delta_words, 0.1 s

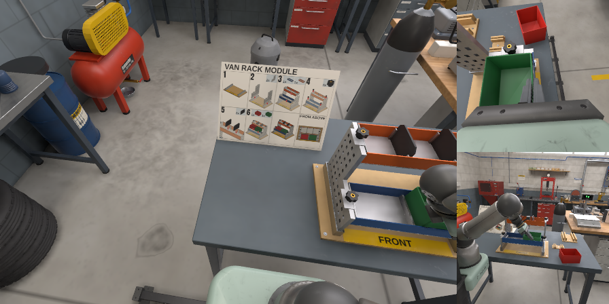R 567 544 199, 65 75 -10, -15 0 -99, 2. Base. Camera 682, 0 78 63, 100 0 0

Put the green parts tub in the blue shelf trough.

R down 1 tipaway 0 open 22 B500500500
